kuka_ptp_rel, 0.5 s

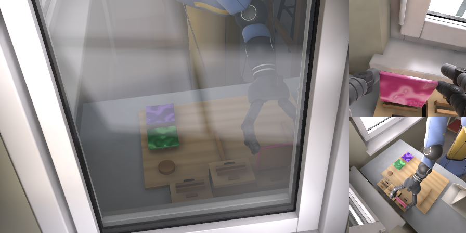R joints -41 133 7 89 -27 -17 -121, 945 -784 174, 66 -44 -61, -49 -87 11, 94, tips 0 -56 178, 15 63 178, -15 58 179. Torso joints 566. Base. Camera 1499 -1491 957, -65 46 -61, 63 77 -9

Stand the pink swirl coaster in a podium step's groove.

PTP_REL {A1 -0.36, A2 -0.33, A3 -0.29, A4 1.12, A5 0.47, A6 -1.35, A7 0.29}
GRIP(79.3)
